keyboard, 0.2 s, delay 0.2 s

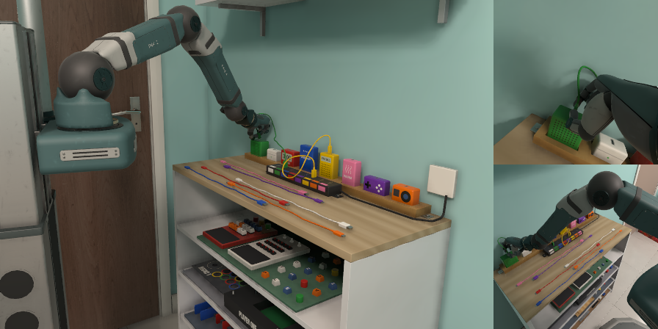R 49 286 1595, 2 83 56, 79 -36 50, 2, tips 17 34 106, 19 57 108, 6 45 62. Base. Camera 376, 0 24 97, 100 -1 0

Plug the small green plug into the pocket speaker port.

> d1 s1 x2
